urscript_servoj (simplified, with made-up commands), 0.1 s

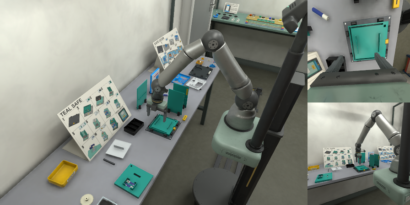R joints -17 32 3 112 -3 36 113, 487 158 81, 0 0 -100, -100 3 0, 97. Torso joints 522. Camera 50 1105 989, 35 -71 -61, -89 -46 3
servoj([-0.3003, 0.5574, 0.0492, 1.9629, -0.0470, 0.6216, 1.9805])
rq_move(29)
set_torso([0.522])

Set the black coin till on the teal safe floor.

servoj([-0.3368, 0.6243, 0.0391, 1.7934, -0.0368, 0.7238, 2.0182])
